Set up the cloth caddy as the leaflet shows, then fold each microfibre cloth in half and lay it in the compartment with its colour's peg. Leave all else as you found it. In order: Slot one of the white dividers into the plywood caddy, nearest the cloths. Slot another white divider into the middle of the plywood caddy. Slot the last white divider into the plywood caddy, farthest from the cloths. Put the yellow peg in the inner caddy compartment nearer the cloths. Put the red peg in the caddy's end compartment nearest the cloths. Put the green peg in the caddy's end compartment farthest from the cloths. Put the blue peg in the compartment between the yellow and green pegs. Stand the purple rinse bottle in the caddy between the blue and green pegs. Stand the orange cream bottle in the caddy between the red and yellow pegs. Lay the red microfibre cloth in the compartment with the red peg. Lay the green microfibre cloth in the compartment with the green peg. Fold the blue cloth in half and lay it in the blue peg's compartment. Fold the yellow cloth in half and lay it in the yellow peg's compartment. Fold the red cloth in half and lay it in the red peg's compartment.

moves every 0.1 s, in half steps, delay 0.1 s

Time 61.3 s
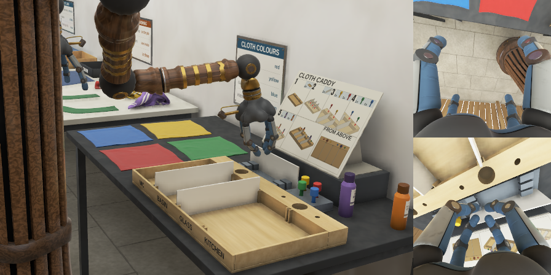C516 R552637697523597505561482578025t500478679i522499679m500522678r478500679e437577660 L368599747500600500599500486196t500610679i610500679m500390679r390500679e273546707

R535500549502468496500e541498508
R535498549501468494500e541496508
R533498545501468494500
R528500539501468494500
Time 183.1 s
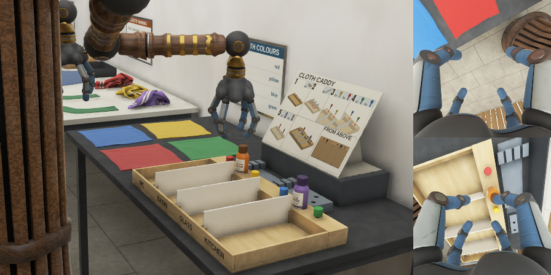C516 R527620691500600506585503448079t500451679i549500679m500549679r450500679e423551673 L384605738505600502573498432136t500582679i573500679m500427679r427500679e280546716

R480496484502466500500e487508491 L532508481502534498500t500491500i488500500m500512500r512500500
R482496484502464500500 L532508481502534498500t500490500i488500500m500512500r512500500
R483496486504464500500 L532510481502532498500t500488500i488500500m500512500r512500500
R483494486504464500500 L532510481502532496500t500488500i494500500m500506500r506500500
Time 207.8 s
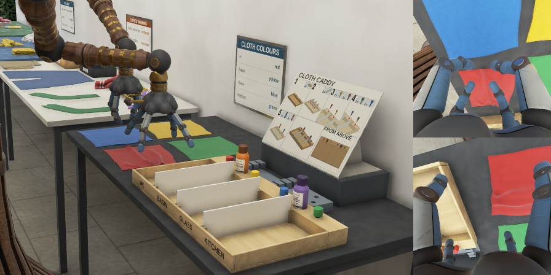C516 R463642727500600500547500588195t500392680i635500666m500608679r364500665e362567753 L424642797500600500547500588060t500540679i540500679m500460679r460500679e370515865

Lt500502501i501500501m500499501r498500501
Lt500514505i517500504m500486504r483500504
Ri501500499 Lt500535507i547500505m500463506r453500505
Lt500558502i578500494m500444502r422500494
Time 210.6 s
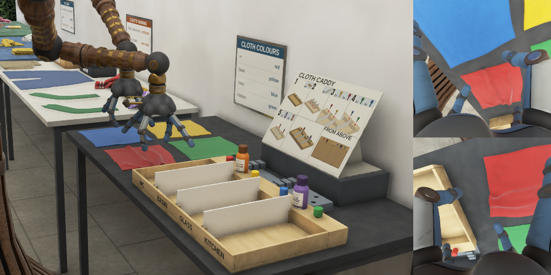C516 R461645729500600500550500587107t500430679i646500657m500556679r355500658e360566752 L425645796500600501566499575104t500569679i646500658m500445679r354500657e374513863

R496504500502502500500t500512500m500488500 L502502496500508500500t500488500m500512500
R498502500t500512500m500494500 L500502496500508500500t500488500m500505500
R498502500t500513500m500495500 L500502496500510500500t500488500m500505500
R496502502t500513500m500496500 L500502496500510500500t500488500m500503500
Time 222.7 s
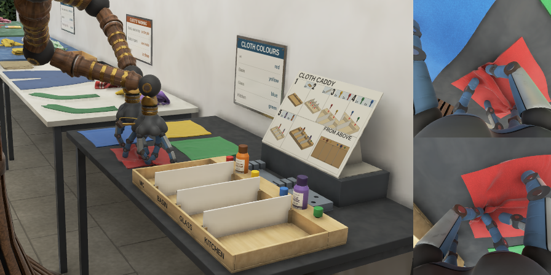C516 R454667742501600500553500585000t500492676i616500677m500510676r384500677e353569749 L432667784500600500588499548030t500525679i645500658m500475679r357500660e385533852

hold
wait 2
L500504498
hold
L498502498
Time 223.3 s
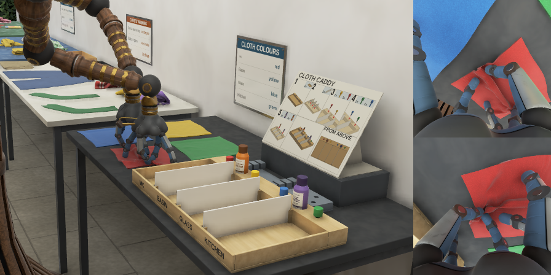C516 R454667742501600500553500585000t500492676i616500677m500510676r384500677e353569749 L433667785501600501588499548027t500523679i645500658m500476679r357500660e385533852

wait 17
Lt500503500
hold
L500500498
L500500498t500502501m500499500
L500502498
hold
Lt500501501
L498502498
hold
hold
Lt500501502
L498504498
Lt500500501
L498504498t500501501
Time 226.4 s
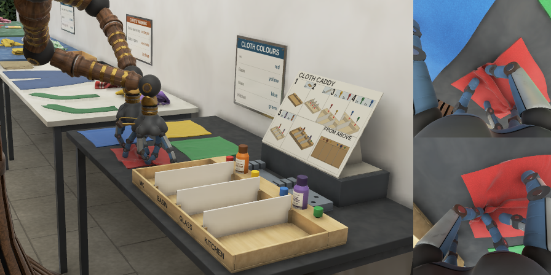C516 R454667742501600500553500585000t500492676i616500677m500510676r384500677e353569749 L433667785501600501588499548028t500524679i645500658m500476678r357500660e385533852

L498502498
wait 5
Lt500502500
hold
hold
hold
L498502498
hold
L498504498t500501501
hold
L498502498
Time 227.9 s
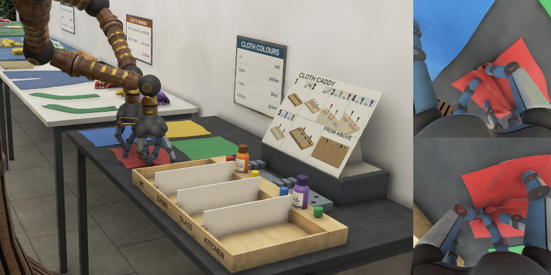C516 R454667742501600500553500585000t500492676i616500677m500510676r384500677e353569749 L433667785501600501588499548028t500524679i645500658m500476678r357500660e385533852

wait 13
Lt500501501
hold
hold
L498504498
hold
hold
L498502498
hold
hold
hold
L498504498
hold
Lt500502501
L498502498
hold
hold
hold
hold
Lt500502501
hold
hold
hold
hold
Lt500503500
hold
hold
L498502498t500502501
Lm500500501
L498502498
hold
hold
Lt500501502
hold
Lm500499501
Lt500501501
Lm500499500
hold
hold
L498502498
hold
hold
hold
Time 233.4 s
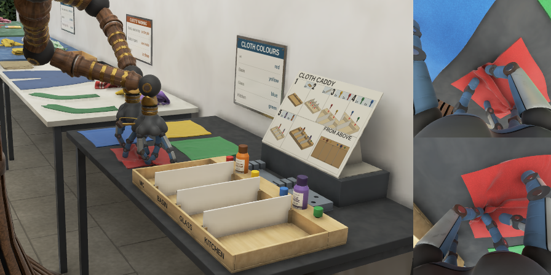C516 R454667742501600500553500585000t500492676i616500677m500510676r384500677e353569749 L433667785501600501588499548028t500524679i645500658m500476679r357500660e385533852

hold
hold
Lt500502500
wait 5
L498502498
Lt500501500
hold
Lt500500501
hold
hold
hold
Lt500499500m500502500
Lt500489500m500507500
hold
Lt500487498m500507499
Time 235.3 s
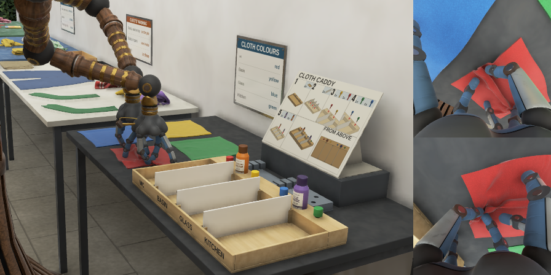C516 R454667742501600500553500585000t500492676i616500677m500510676r384500677e353569749 L433667785501600501588499548026t500523680i645500658m500478679r357500660e385533852

Lt500485494m500509498
Lm500510497
Lt500491496m500510497
Lm499510496
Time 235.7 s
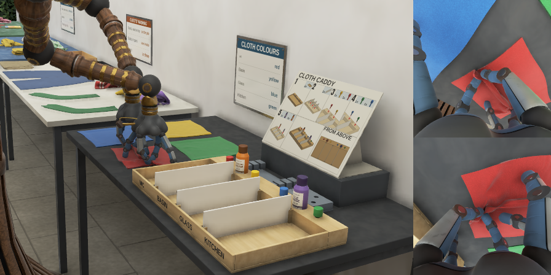C516 R453667742501600500553500585000t500492676i616500677m500510676r384500677e353569749 L432667785501600500588499548002t500507676i645500658m500486679r357500660e385533852

Lt500496498m499511495
Lm499512495
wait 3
R500502498
R500500498 L502500500
R500498498 L502498500
hold
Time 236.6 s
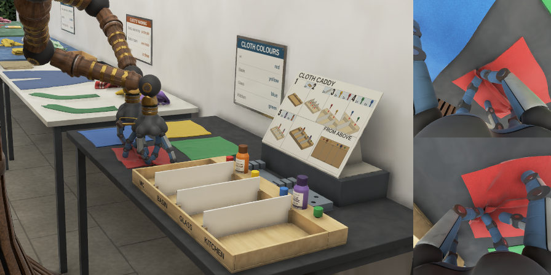C516 R454667742501600500553500585000t500492676i616500677m500510676r384500677e353569749 L432667784500600500588500548000t500508677i645500658m500488679r357500660e385533852

R498498498 L500498498
hold
hold
hold
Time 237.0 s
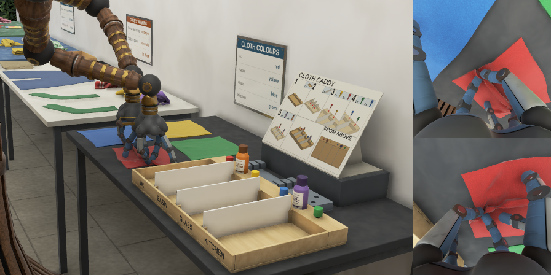C516 R453667742501600500553500585000t500492676i616500677m500510676r384500677e353569749 L433666785500600500588499548000t500508678i645500658m500488679r357500660e385533852

Lt500489493m499515491
Lm499513492
Lm500512493
hold
Lm500512492
hold
hold
Lm500514491
hold
Lm500515491
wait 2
R500498496 L498496498
R500496496 L498494498
R500490498 L500490498
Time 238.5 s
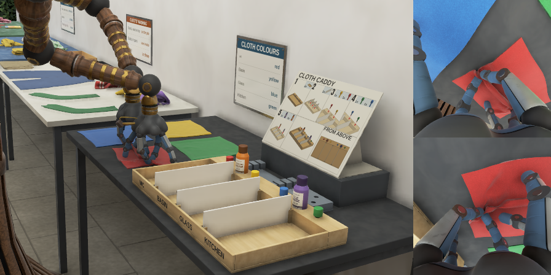C516 R453667742501600500553500585000t500492676i616500677m500510676r384500677e353569749 L433666785500600500588499548000t500507677i645500658m500487679r357500660e385533852

R498486498 L500486496
R498486498 L500486496
R500486498 L500486498
R500486496 L500484498
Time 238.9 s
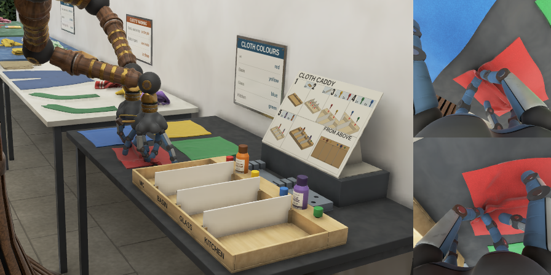C516 R453664742501600500553500585000t500492676i616500677m500510676r384500677e352568749 L433664785501600501588499548000t500507677i645500658m500487679r357500660e385531853

R500486496 L498484498
R500486498 L498486496
R500486498 L500486496
R500486496 L500486498
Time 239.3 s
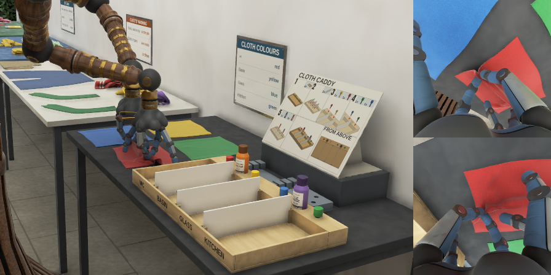C516 R453661742501600500553500585000t500492676i616500677m500510676r384500677e352567750 L432661785501600500588499548000t500507677i645500658m500487679r357500660e384529853

R500486496 L500486498
R498486498 L500486498
R498486498 L500486498
R500490498 L498488496
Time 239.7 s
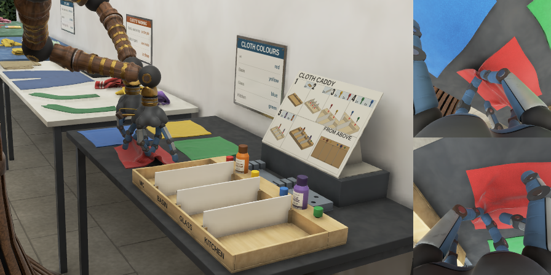C516 R453658742501600500553500585000t500492676i616500677m500510676r384500677e351566750 L433658785501600501588499548000t500507677i645500658m500487679r357500660e384527854

R500494498 L498492496
R500496498
hold
hold
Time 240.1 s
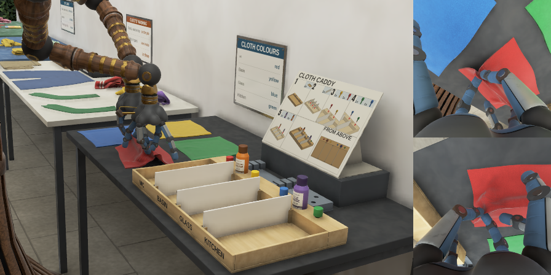C516 R453657742501600500553500585000t500492676i616500677m500510676r384500677e351565750 L433656785501600501588499548000t500507677i645500658m500487679r357500660e384526854

R500496498 L500496496500498500500
R500494498 L500494496500494500500
R500490498500498500500 L498490498500490500500
R500486496500496500500 L498486498500486500500
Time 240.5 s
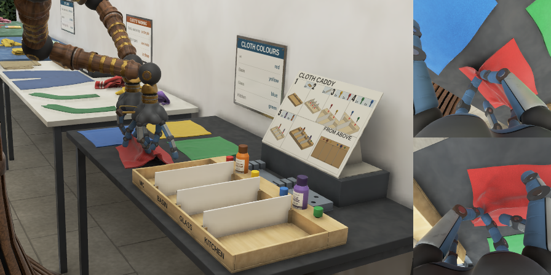C516 R454656742501600500553500585000t500492676i616500677m500510676r384500677e351565751 L433656785500600500587499550000t500507677i645500658m500487679r357500660e384526855

R500482498500496500500 L500482498500482500500
R500482498500496500500 L500482496500480500500
R500480498500494500500e507492507 L498482496500478500500
R500480498500494500500 L498480496500478500500
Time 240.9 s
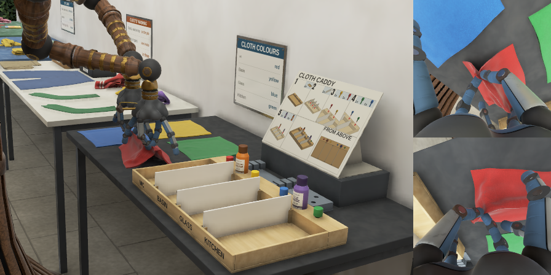C516 R454653742501600499550500586000t500492676i616500677m500510676r384500677e351565751 L432652785500600500580500561000t500507677i645500658m501487679r357500660e382526856

R500480498500496500500 L498480498500480500500e494494505
R500480498500496502500 L500482498500480500500
R500480498500496502500 L500480498500478500500
R500480498500496500500 L498480496500478502500
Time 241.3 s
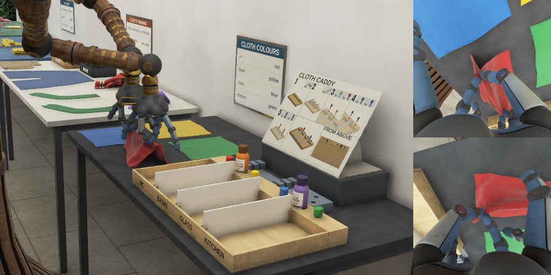C516 R454649743500600500547500588000t500492676i616500677m500510676r384500677e351563752 L432648784501600500568500573000t500507677i645500658m501487679r357500660e380525857

R500480498500494500500 L498480496500480502500
R500480498502494500500 L498480496500480500500m499515491
R500480498502496500500 L500480496502480500500
R500480498500496500500 L500482496500480500500
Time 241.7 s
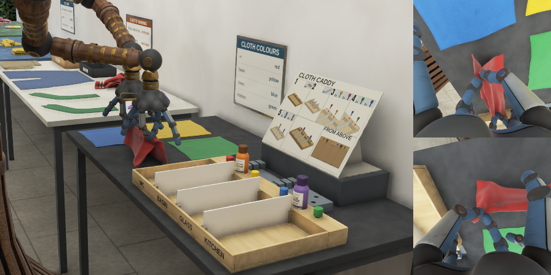C516 R454644743500600500543500590000t500492676i616500677m500510676r384500677e351562752 L432644784500600500553500584000t500507677i645500658m501487679r357500660e378525859

R500484498500496500500 L498484498500480500500
R500486498500496500500 L498486498500484500500
R500488498 L500488496500490500500
R500492498500498500500 L500492496500494500500
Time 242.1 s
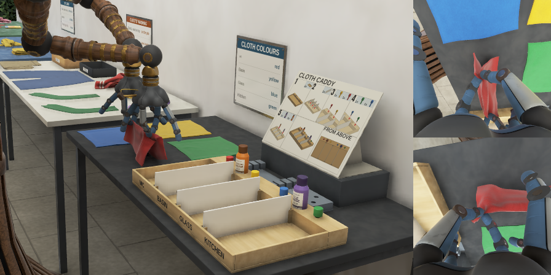C516 R454640743500600500540500592000t500492676i616500677m500510676r384500677e350562753 L432640784500600500542500591000t500507677i645500658m501487679r357500660e376525860

hold
hold
hold
Ri498500500r499500499
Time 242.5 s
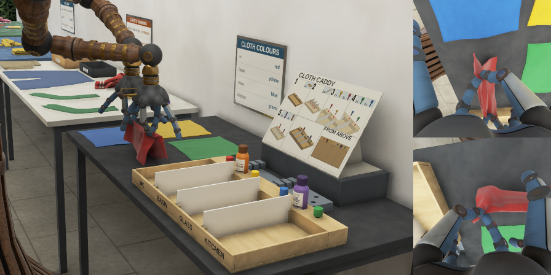C516 R454640743500600500539500592000t500492676i616500677m500510676r384500677e350562753 L432640784500600500540500592000t500507677i645500658m501487679r357500660e376525860

R500498496i487500505r513500505
Ri487500505
Ri486500505r514500505
Ri486500504r514500504
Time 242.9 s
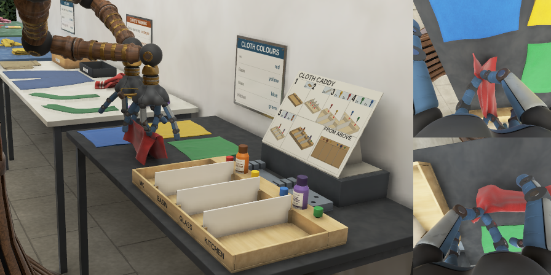C516 R454640743500600500539500592000t500492676i605500681m500510676r394500681e350562753 L432640784500600500540500592000t500507677i645500658m501487679r357500660e376525860

Ri486500503r514500504
Ri486500503r514500503 L498498498500498500500
Ri486500502r514500503
Ri486500502r514500502
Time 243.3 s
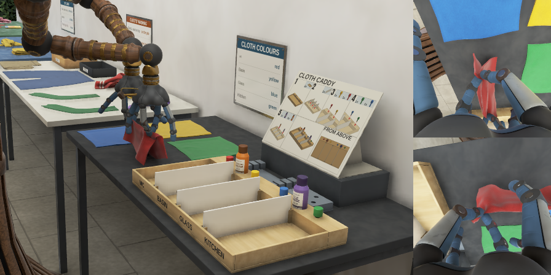C516 R454640743500600500539500592000t500492676i589500685m500510676r410500685e350562753 L432640784500600500539500592000t500507677i645500658m501487679r357500660e376525860

Ri486500501r514500502
Ri486500501r514500501
Ri486500500r514500501
Ri486500500r514500500
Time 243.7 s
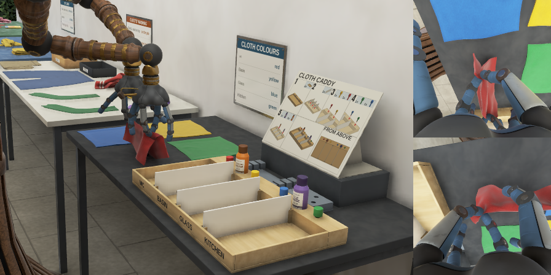C516 R454640743500600500539500592000t500491677i573500686m500509675r427500687e350562753 L432640784500600500539500592000t500507677i645500658m501487679r357500660e376525860

Ri486500499r514500500 Lr494500495
Ri486500499r514500499 Li486500510r501500501
Ri486500498r514500499 Li485500511r511500509
Ri486500498r514500498 Li484500511r515500512
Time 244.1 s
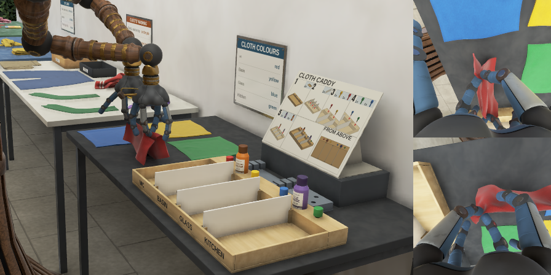C516 R454640743500600500539500592000t500491677i558500685m500508675r441500687e350562753 L432640784500600500539500592000t500507677i643500659m501487679r354500658e376525860

Ri487500497r514500498 Li484500510r515500511
Ri487500497r514500497 Li483500509r516500510
Ri487500496r511500497 Li483500508r517500510
Ri488500497r508500497 Li483500507r517500509
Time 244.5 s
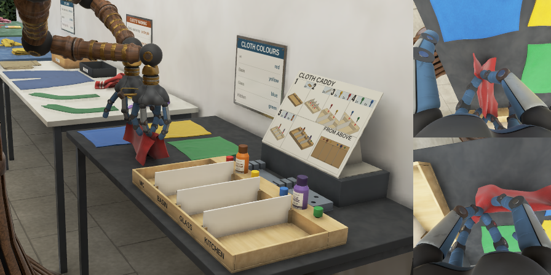C516 R454640743500600500539500592000t500491677i541500682m500509675r459500685e350562753 L432640784500600500539500592000t500507677i620500675m501487679r374500673e376525860

Ri491500497r506500497 Li482500506r517500508
Rr505500497 Li482500506r518500507
Rr504500497 Li482500505r518500506
Rr504500497 Li482500504r518500505
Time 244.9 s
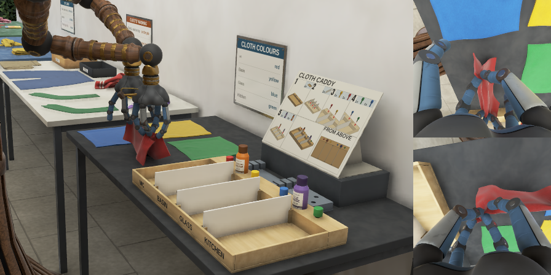C516 R454640743500600500539500592000t500493676i530500679m500510676r467500681e350562753 L432640784500600500539500592000t500507677i599500682m501487679r395500683e376525860

Li482500503r518500504
Li482500502r519500503
Li482500501r519500503
Li482500500r519500502
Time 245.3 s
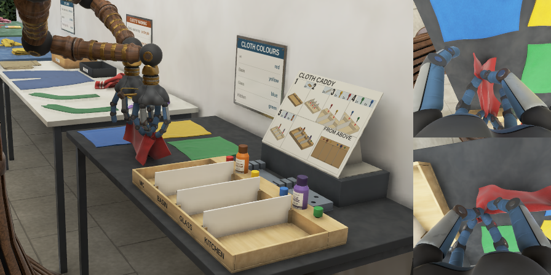C516 R454640743500600500539500592000t500493676i530500679m500510676r470500679e350562753 L432640784500600500539500592000t500507677i578500686m501487679r417500688e376525860

Li482500499r519500501
Lt500490494i482500499m499515491r519500500
Lt500491494i482500498m499515491r519500499
Li482500497r518500498
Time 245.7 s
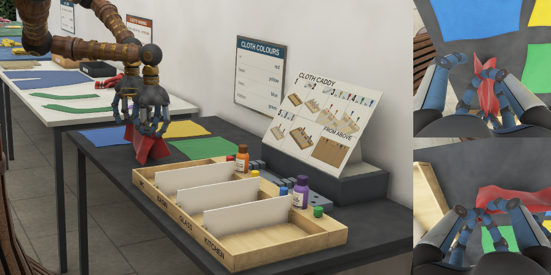C516 R454640743500600500539500592000t500493676i530500679m500510676r470500679e350562753 L432640784500600500539500592000t500508678i559500685m501488678r437500689e376525860

L500498496t500491495i483500496r515500498
R500496498500502502500 L500494496502502500500t500491494i483500495r512500497
R500490498 L500490498i486500496r508500497
R500482496 L500482498r506500497
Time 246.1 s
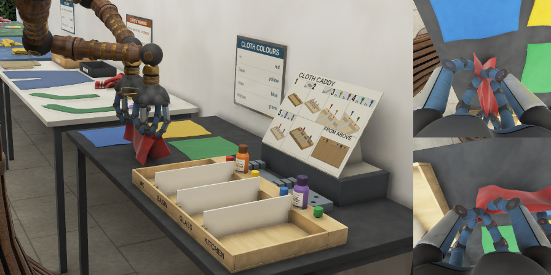C516 R454639743499600500540500592000t500493676i530500679m500510676r470500679e351561753 L432639784500600500540500592000t500508678i536500680m501488678r457500686e376525860

R498476496 L500474496t500490494r506500497e500480504
R498470498 L500468496t500489493r506500497e502478502
R500468498 L498466496r506500497e500480502
R500466496 L498466498m499515491r505500497e498476504
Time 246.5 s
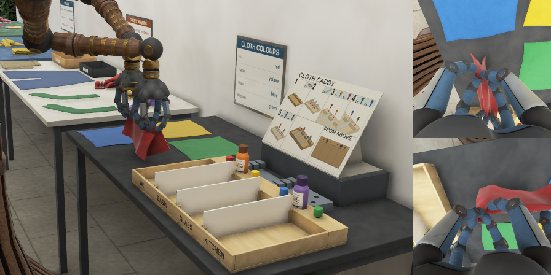C516 R454634743500600500540500592000t500493676i530500679m500510676r470500679e351559754 L432633784500600500540500592000t500507677i530500679m501487678r465500683e376521860

R500466498 L500466498r505500497e498476504
R500466498 L500466496
R500466496e505482512 L500468496
R500470496 L500470498
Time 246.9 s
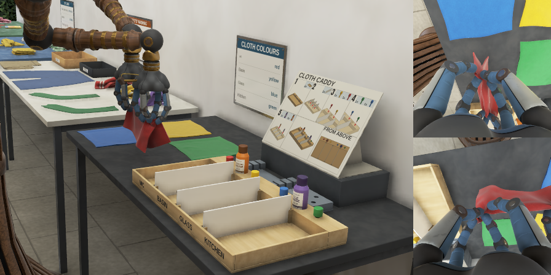C516 R454626743500600500540500592000t500493676i530500679m500510676r470500679e351556756 L432626784500600500540500592000t500507676i530500679m501487678r470500679e376516861

R498476498 L500474498
R500482498 L498482496
R500488498 L498488496
L500494498
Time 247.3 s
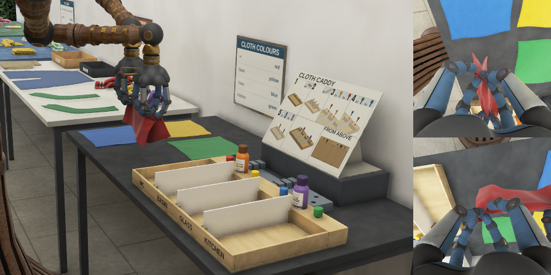C516 R454622743499600500540500592000t500493676i530500679m500510676r470500679e351554757 L432622784500600500540500592000t500507676i530500679m501487678r470500679e375513862

hold
hold
hold
hold
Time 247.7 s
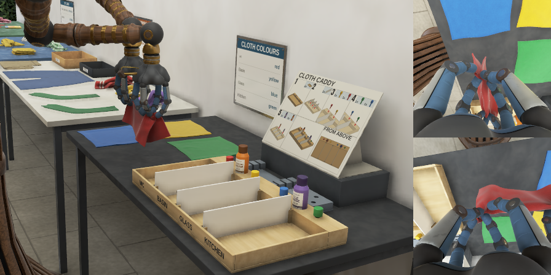C516 R454621743499600500540500592000t500493676i530500679m500510676r470500679e351554757 L432621784500600500540500592000t500507676i530500679m501487678r470500679e375512862

B500500494
B500501483
B500503469
B500504456
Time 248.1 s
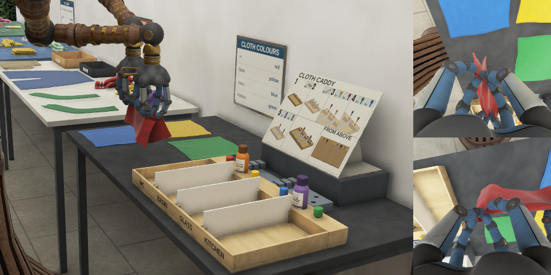C516 R455621739499600500543501590000t500493676i530500679m500510676r470500679e353554757 L434621781500600500543500590000t500507676i530500679m501487678r470500679e379512861

B499504445
B499504438
B500505432
B500505429
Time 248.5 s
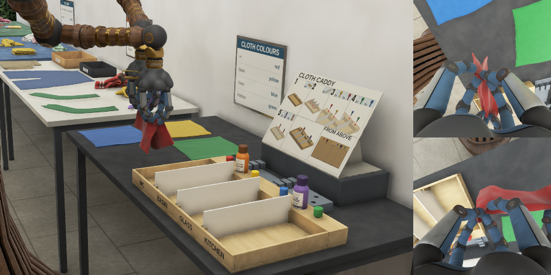C516 R459621718499600500559501581000t500493676i530500679m500510676r470500679e360554755 L446621763500600500558500581000t500507676i530500679m501487678r470500679e403512853

B500505429
B500505432
B499505438
B499504447
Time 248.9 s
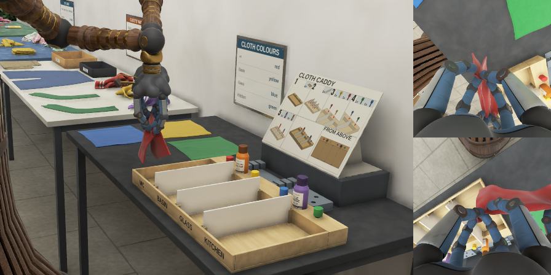C516 R458621692499600500575500566000t500493676i530500679m500510676r470500679e370554749 L455621739500600500575500567000t500507676i530500679m500487678r470500679e433512836

B500503458
B500502471
B500501484
hold
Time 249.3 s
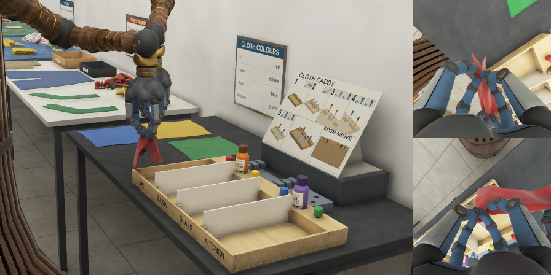C516 R456621679499600500582500557000t500493676i530500679m500510676r470500679e375553745 L458621726500600500582500558000t500507676i530500679m500487678r470500679e449512822

hold
hold
hold
hold
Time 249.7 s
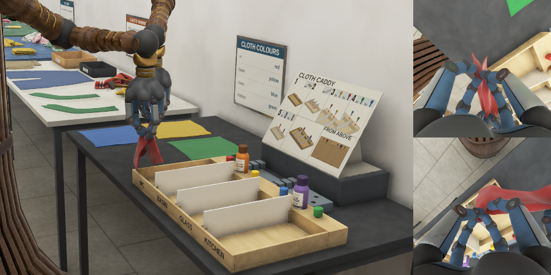C516 R456621679499600500582500557000t500493676i530500679m500510676r470500679e375553745 L458621726500600500582500557000t500507676i530500679m500487678r470500679e450512822

hold
hold
hold
hold
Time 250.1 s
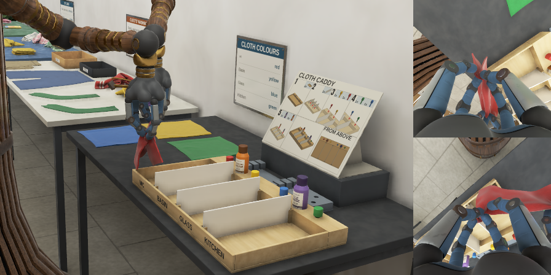C516 R456621679499600500582500557000t500493676i530500679m500510676r470500679e376554745 L458621726500600500582500557000t500507676i530500679m500487678r470500679e450512821

hold
hold
hold
hold
hold
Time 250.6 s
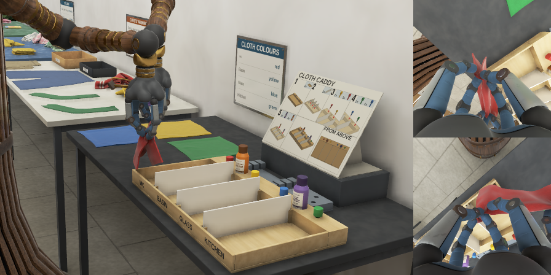C516 R456621679499600500582500557000t500493676i530500679m500510676r470500679e376554745 L458621726500600500582500557000t500507676i530500679m500487678r470500679e450512822

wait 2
R498498498500502500500 L502498500500502500500
R498500500500506498500 L506498499500506500500
R498500502500510498500 L514500499500512500500
R496500502500514500500 L520500498500516500500
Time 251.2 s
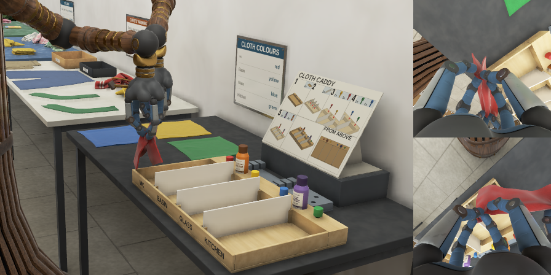C516 R456621679500600500584500555000t500493676i530500679m500510676r470500679e375553745 L460621726500600500584500555000t500507676i530500679m500487678r470500679e450512822

R496500502500518500500 L528500499500518500500
R498500504500520500500 L532500499500520500500
R499500506500522500500 L532500499500520500500
R497500506500522500500 L530500497500520500500
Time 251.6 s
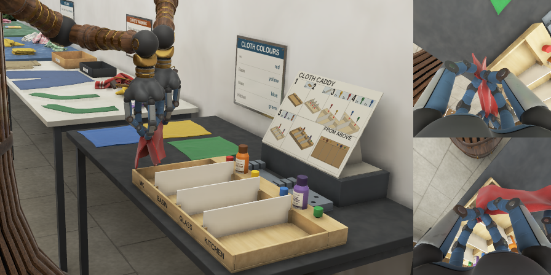C516 R455622680500600500590500544000t500493676i530500679m500510676r470500679e375551746 L466621726500600500590500543000t500507676i530500679m500487678r470500679e451511821

R497500506500522500500 L530500497500522498500
R499500508500522500500 L532500495500522498500e507494487
R499502508500522500500 L532500495500522500500e508494483
R499502508500520500500 L532500495500522500500
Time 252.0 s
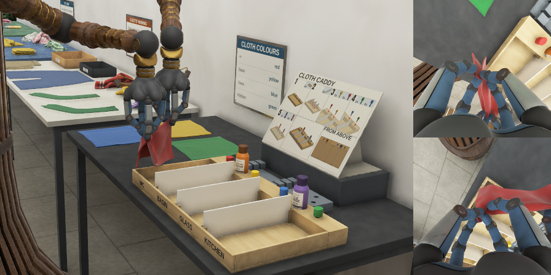C516 R456622682500600500597500526000t500493676i530500679m499510676r470500679e374549747 L474622726500600500597500526000t500507676i530500679m500487678r470500679e452510819

R499500510500520498500 L530500495500520498500
R499500510500522498500 L527500493500520498500
R499500510500522500500 L529500493500522498500
R499500512500522500500e507482505 L529500491500522500500
